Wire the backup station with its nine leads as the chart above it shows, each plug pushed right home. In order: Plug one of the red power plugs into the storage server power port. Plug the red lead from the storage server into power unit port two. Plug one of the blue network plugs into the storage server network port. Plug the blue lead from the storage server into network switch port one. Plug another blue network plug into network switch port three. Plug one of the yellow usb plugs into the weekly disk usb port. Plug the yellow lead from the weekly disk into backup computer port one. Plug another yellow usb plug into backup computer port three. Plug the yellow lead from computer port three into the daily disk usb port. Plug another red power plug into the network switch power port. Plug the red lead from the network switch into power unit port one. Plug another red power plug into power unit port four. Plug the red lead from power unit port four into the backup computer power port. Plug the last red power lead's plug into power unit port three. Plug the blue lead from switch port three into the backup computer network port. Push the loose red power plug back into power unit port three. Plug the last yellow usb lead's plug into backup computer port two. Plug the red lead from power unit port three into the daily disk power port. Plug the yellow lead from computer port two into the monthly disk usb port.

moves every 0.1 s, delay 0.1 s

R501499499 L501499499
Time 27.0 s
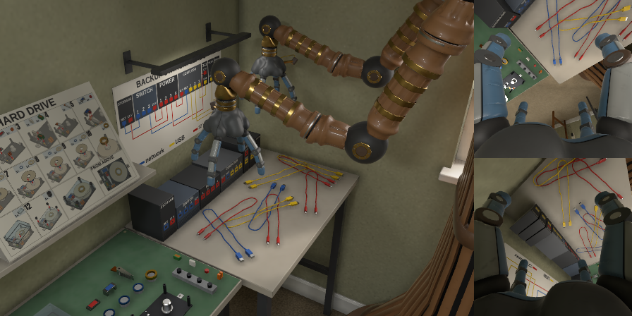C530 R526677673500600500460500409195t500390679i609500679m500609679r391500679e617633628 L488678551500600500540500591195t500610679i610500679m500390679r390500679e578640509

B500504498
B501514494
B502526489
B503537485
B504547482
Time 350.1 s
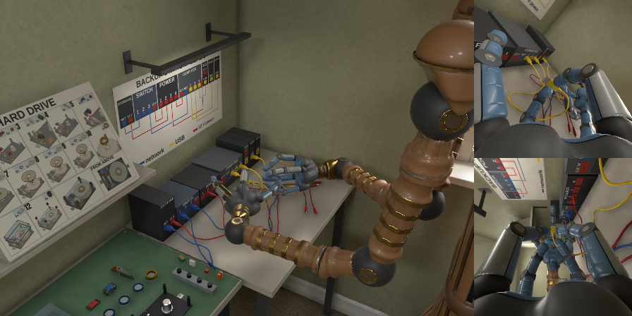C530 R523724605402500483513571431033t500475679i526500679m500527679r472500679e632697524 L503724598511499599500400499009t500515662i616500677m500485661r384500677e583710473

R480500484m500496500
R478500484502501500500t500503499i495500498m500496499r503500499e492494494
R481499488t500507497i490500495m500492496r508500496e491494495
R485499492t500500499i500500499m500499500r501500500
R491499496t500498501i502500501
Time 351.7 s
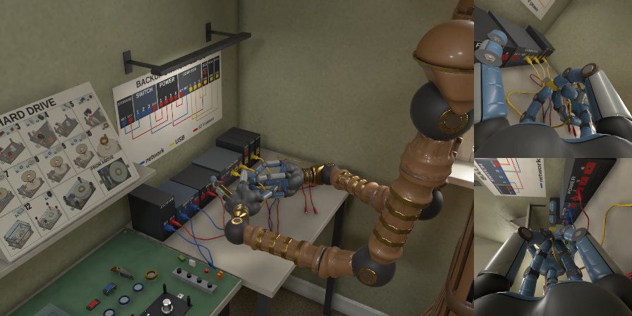C530 R510724597401501483512573433009t500486679i515500680m500514679r485500679e628694521 L503724598511499599500400499010t500515662i616500677m500485661r384500677e583709473

Rt500499499i500500499m500493499r506500499
Rm500498499r507500499
Rt500508497i487500494m500489493r510500494
Rt500515493i478500488m500480486r519500487
Rt500519489i471501482m499472480r526500480
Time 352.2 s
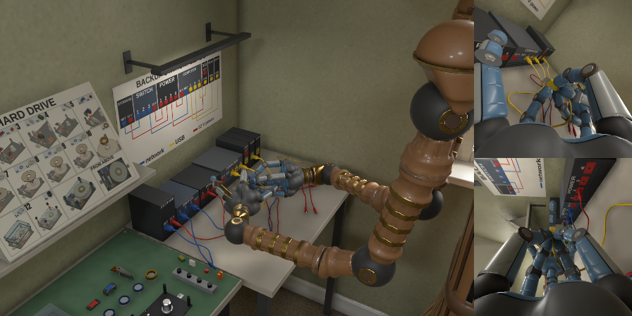C530 R510724597401501483512573433003t500488678i512499678m501510679r490500680e629694521 L503724598511499599500400499010t500515662i616500677m500485661r384500677e583709473

R500499500
Rt500513492i477500485m499477484r522500485
Rt500515491i475500483m499474482r524500483
Rt500515490i474500482m499473481r525500482
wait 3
Lt500493495m500511492
Lt500499500m500501500
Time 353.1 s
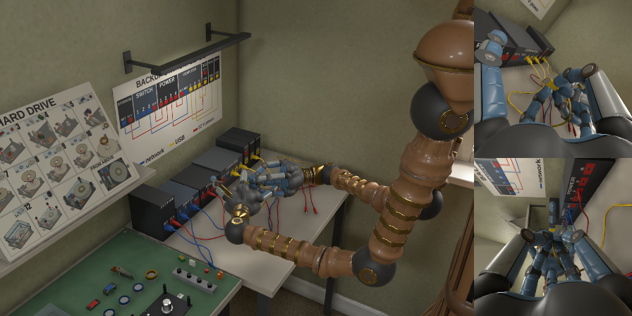C530 R510724597401501484512573433001t500490677i511500678m501510679r490499678e628694521 L503724598511500599500400499010t500515662i616500677m500485661r384500677e583710473

Lt500501500m500499500
Lt500502500m500498500
Lt500502499m500498500
Lt500502499m500497500
Lt500507500i513500494m500492500r488500494
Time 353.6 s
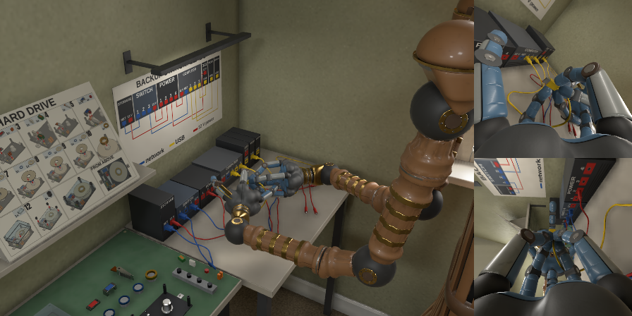C530 R510724597401501484512573433001t500490677i511500678m501510679r490499678e628694521 L503724598511499599500400499015t500518662i616500677m500483662r384500677e583710473

Lt500508501i519500489m500493501r481500489
Rt500511494i481500488m499480487r518501488 Lt500506501i519500489r477500485
Rt500510494i481500489m499481488 Lt500502501i515500490m500497501r484500489
Rt500511494i480500488m499479487r519501488 Lt500499500i513500490r491500494
Rt500513492i478500486m499477485r522501486 Li509500492r489500492
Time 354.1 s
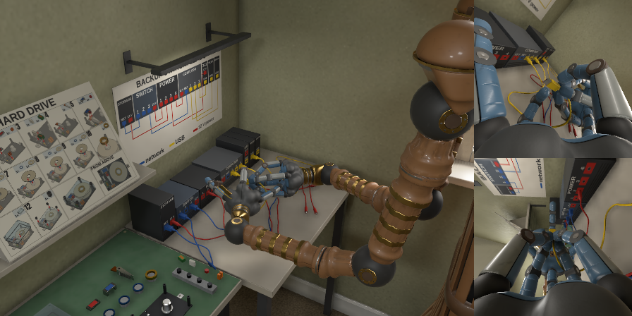C530 R510724597401501484512573433001t500490677i511500678m501510679r490499678e629694521 L503724598510499599500400499030t500526663i638500664m500476663r368500668e583709473

Rt500515490i475500483m500474482r524501483 L503499498r489500492
Rt500516490i474500482m500473481r525501482 L502499493i505500496r488500491
R501499503502500500500 L501499486499501500500i503500497r486500489
R502500509506501499500 L500497478498500500500r485501487
R505501518511503497500 L497491473495499503500i505500496r484501485
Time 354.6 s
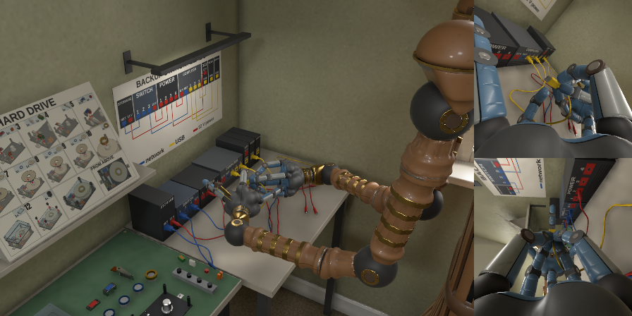C530 R510724598401502484512575435001t500490677i511500678m500510679r490499678e629694522 L503724594510501599500400500029t500525663i641500662m500475663r359499661e586710472

R509502527518505495500t500511494i481500488m500480487r518501488 L494482469489497507500i503500497r493501494
R511503534524506493500t500510494i482500489 L492474470483495511500i506500495r501500501
R512503540527508492500t500512493i479500487m500478486r520501487 L491467473478493514500r506500506
R513504542528509491500t500515490i475500483m500474482r524501483e505505507 L490464477474492517500
R513504542529509491500t500516490i474500482m500473481r525501482e505504506 L488466478472491520500r499500499
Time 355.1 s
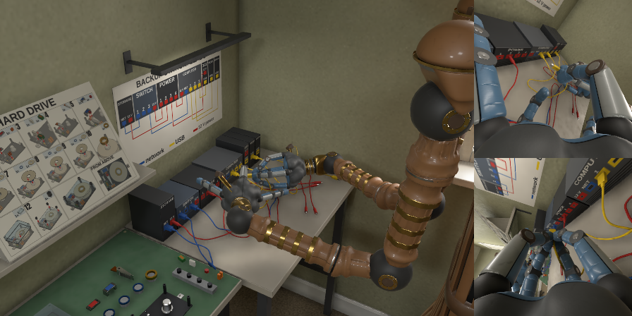C530 R515727616402518499517593469001t500490678i511500678m500510679r490499678e633698526 L498712577498531595518406530029t500524662i644500659m500475663r355500658e594711471

R512504543530509491500e506505507 L488470478472491520500
R512506544531509491500e507505508 L490478480474491519500r497500497
R512507545531510491500e508506510 L491485484478493517500
R510511543530510491500 L494491489484495512500
R506516540529509491500 L497496493489496507500
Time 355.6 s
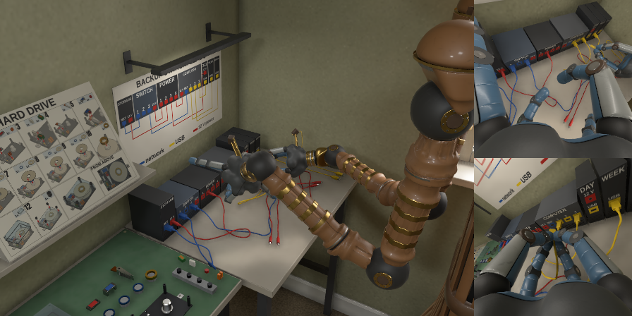C530 R521730642408526529533592521001t500490677i511501678m500510679r490499678e638702533 L491702566468564570537440571029t500524662i646500658m500475663r356500659e591710472

R500521535526508492500 L499498496494498504500
R496523530522507494500
R495522523516506496500
R495519516510504497500
R496512508505502498500 L501499500
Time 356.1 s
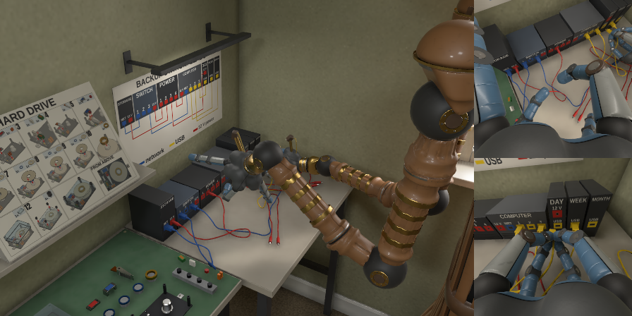C530 R520742660416521550548572551001t500490677i511501678m500510679r490499678e647708549 L490702564463567564538448576029t500524662i646500658m500475663r356500660e590710472

R498507503
Rt500513492i478499486m500477485r522501486
R500500499500500500500t500510494i482499489m500480488r518501489
hold
hold
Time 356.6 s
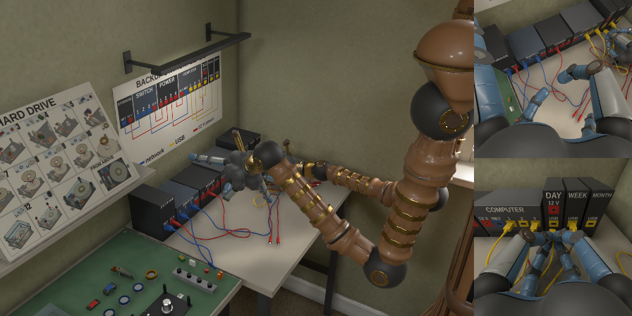C530 R518744662417521551549570552001t500490678i511501678m500510679r490499678e648708552 L490702564463567564538448576029t500524662i646500658m500475663r356500660e590710472

hold
R501498500503501499500
R500496501505501498500
R499495501506501497500
R498495502507501497500
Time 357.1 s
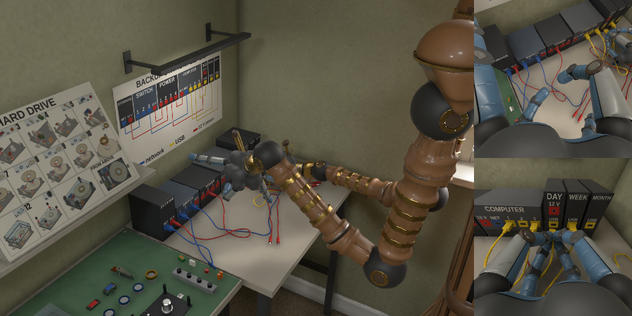C530 R518744662418520553552566555001t500490678i511500678m500510679r490499678e647708551 L490702564463567564538448576029t500524662i646500658m500475663r356500660e590710472

R498497502
R499499501
R500499501501501500500
hold
hold
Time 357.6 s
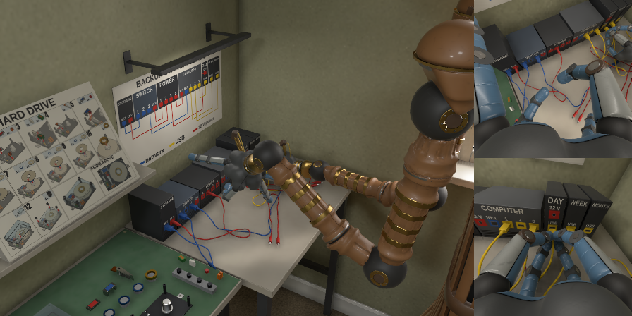C530 R517743663419519555554561558001t500489678i511500678m500510679r490499678e647709553 L490702564463567564538448576029t500524662i646500658m500475663r356500660e590710472

hold
hold
hold
R499500500500499500500
R498500501
R498500503
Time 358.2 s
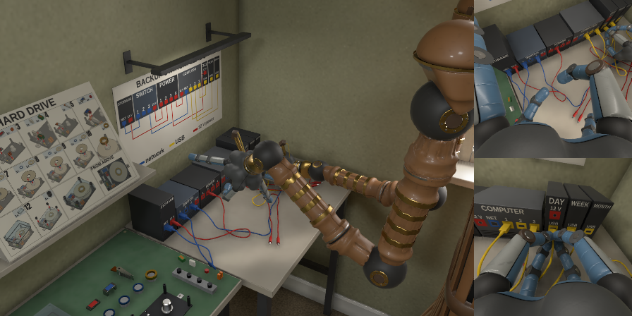C530 R516743663419519555554561558001t500490678i511501678m500510679r490499678e647709554 L490702564463567564538448576029t500524662i646500658m500475663r356500660e590710472

R496500502t500512493i480499487m500479486r519501487
R495501503t500513492i478499485m500477484r522501485
R494502504t500515490i475499483m500474482r524501483
R492502505t500515490i474499482m500473481r525501482
R500501500500500500500i474499483
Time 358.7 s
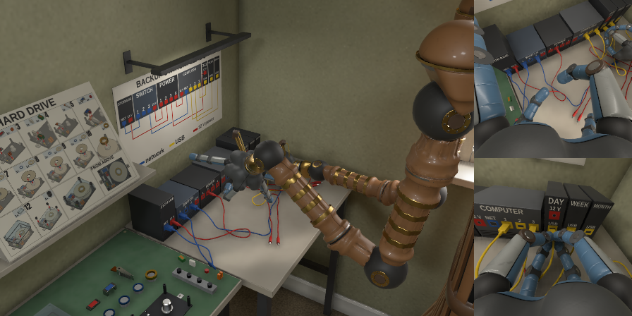C530 R516743664418519554553561559000t500490677i511501678m500510679r490499678e648709556 L491701564463567564538448576029t500524662i646500658m500475663r356500660e590710472

Rr525501483
hold
hold
hold
R499500500
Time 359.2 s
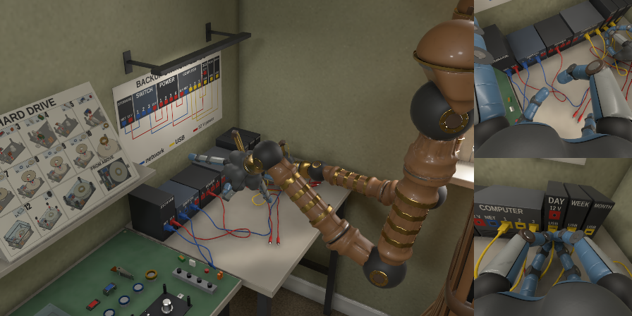C530 R516743664418519555553561559000t500490677i511501678m500510679r490499678e648709556 L490702564463567564538448576029t500524662i646500658m500475663r356500660e590710472

R499501499
R502501497
R506500495
R508499494499500501500
R509499494
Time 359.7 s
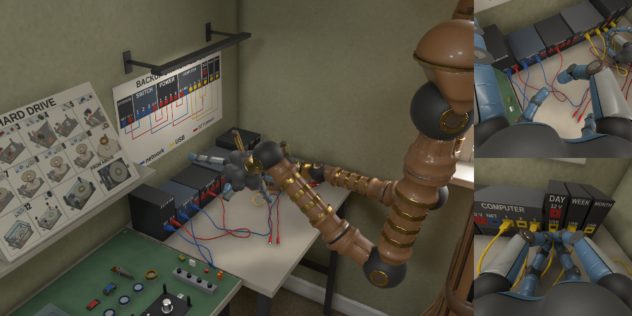C530 R517744662418519554553562558000t500490677i510501678m500510679r490499678e650709554 L490702564463567564538448576029t500524662i646500658m500475663r356500660e590710472

R507500496500500500500t500512493i480499487m500478486r520501487
Rt500510494i482499489m500481488r518501489
R502499500
hold
hold
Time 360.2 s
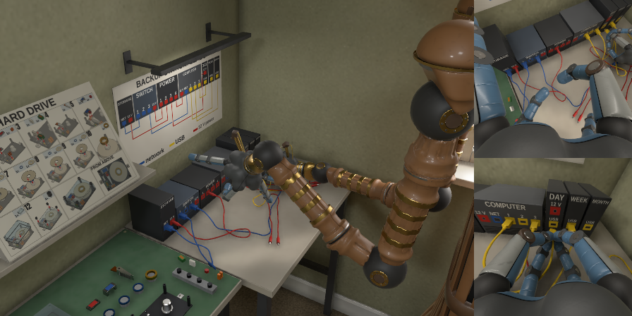C530 R519744661418519554553562558001t500490677i510501678m500510679r490499678e650709552 L490702564463567564538448576029t500524662i646500658m500475663r356500660e590710472

R500498501503499498500
R499497503507497496500
R499497504509496494500
R498497504510495493500
R497497504508497495500
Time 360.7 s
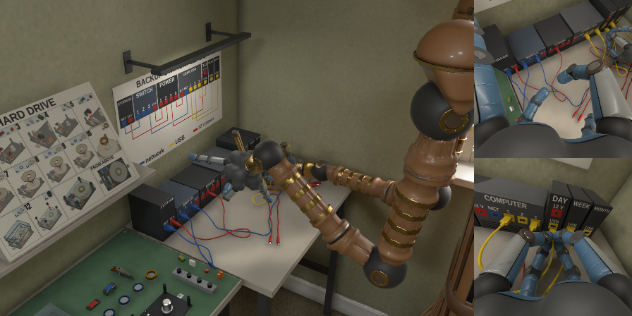C530 R518743663417519552554549568001t500490677i510501678m500510679r490499678e652710556 L490702564463567564538448576029t500524662i646500658m500475663r356500660e590710472

R497498502504498497500
R499499501
hold
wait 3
R502499499
hold
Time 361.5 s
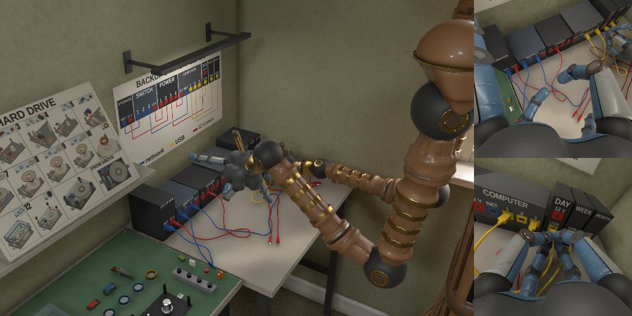C530 R517742664417520552554545571001t500490677i510501678m500510679r490499678e652710558 L490702564463567564538448576029t500524662i646500658m500475663r356500660e590710472

hold
hold
hold
R500499501
R498499502500501501500
R497500502
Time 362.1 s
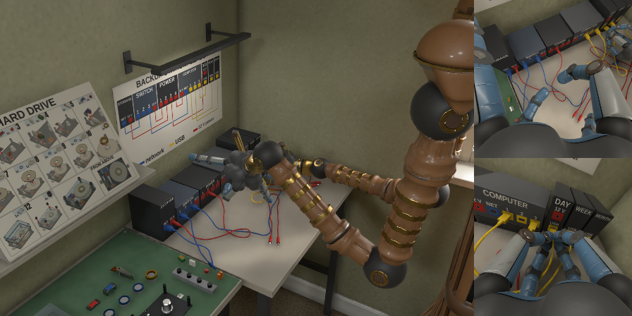C530 R516742664417519552555545570001t500490677i510501678m500510679r490499678e652710559 L490702564463567564538448576029t500524662i646500658m500475663r356500660e590710472

R497501501
R497501502t500512493i479499487m501478486r521501487
R495501503t500514492i477499485m500475484r523501485
R494501503t500516491i474498483m500473482r525501483
R495501503
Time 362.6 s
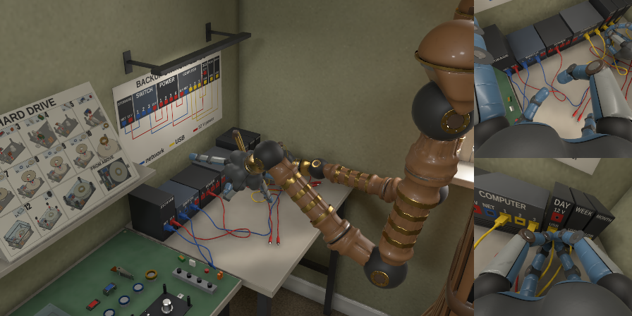C530 R515743665417519552555545570000t500490677i510502678m500510679r490499678e651710562 L490702564463567564538448576029t500524662i646500658m500475663r356500660e590710472

R495501503t500515490
R495501504
R501500500
hold
Ri475499482
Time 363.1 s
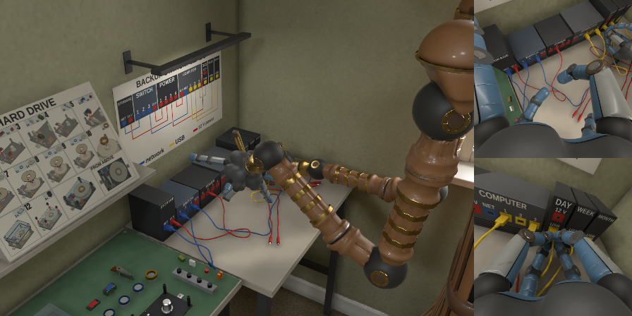C530 R515743665417519552555545570000t500490677i510501678m499510679r490498678e652710562 L490702565463567564538448576029t500524662i646500658m500475663r356500660e590710472

hold
hold
R500499501
R501499499
hold
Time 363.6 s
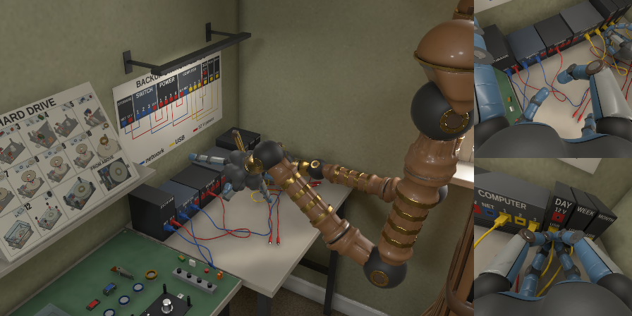C530 R515743665417519552555545570000t500490677i510502678m499510679r490498678e652710562 L490702564463567564538448576029t500524662i646500658m500475663r356500660e590710472

hold
hold
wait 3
R502499499
Ri475498483m501474482
Rt500509493i483498488m501482487r517502488
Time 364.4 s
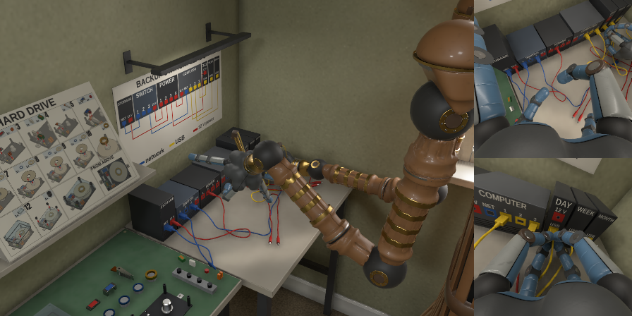C530 R515743665417519552555545570000t500490677i510502678m499510679r490498678e652710562 L490702564463567564538448576029t500524662i646500658m500475663r356500660e590710472

Rt500498498i499498496m501499495r501502496
Rt500490501i510498500m501511499r489502500
Rt500489502i512498501m501513501r487502501
Rt500490503i512499503m500514503r487501503
Rt500496501i506500502m500511503r490501502
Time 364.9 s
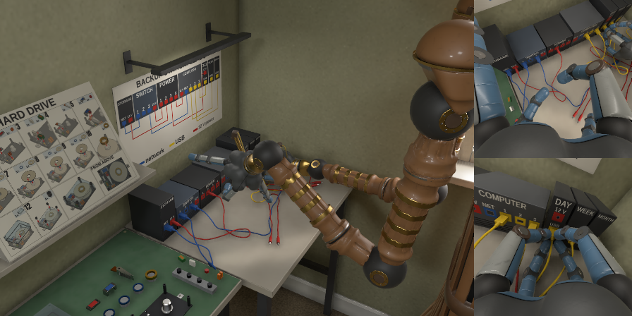C530 R515743665417519552555545570022t500479678i521500678m500520678r479500678e652710562 L490702564463567564538448576029t500524662i646500658m500475663r356500660e590710472

hold
Rt500501500
Ri499500500r498500501
Rm499501501r499500501
R504499499r500500501
